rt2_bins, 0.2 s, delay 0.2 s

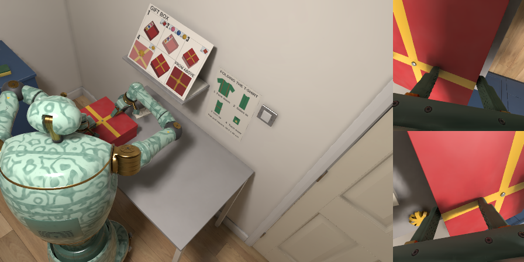R 546 -147 886, 1 48 -88, -74 60 31, 70. L 411 -9 886, 45 0 -89, -59 75 -30, 70. Base. Camera -530 -317 2097, 62 -17 -77, -6 -98 16

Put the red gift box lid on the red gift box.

0 129 128 135 127 129 127 93 127 129 136 128 129 128 93 128 128 128
